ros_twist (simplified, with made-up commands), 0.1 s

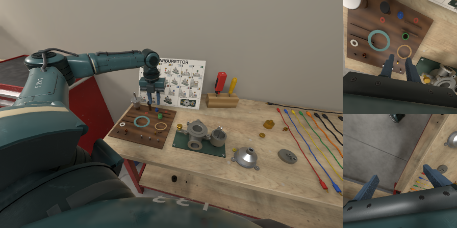R 362 -318 1101, -1 0 -100, 50 87 0, 110. L 453 436 958, 0 0 -100, 52 -86 0, 29. Base. Head 38 42. Camera 96 52 1334, 59 46 -66, 61 -79 0

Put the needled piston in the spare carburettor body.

right_twist: {linear: {x: 0.000, y: 0.000, z: 0.000}, angular: {x: 0.00, y: 0.00, z: 0.00}}
right_gripper: {position: 0.110}
left_twist: {linear: {x: 0.019, y: 0.233, z: 0.025}, angular: {x: -0.03, y: -0.01, z: 1.35}}
left_gripper: {position: 0.029}
cmd_vel: {linear: {x: 0.000, y: 0.000}, angular: {z: 0.00}}
head: {pan: 0.00, tilt: 0.00}
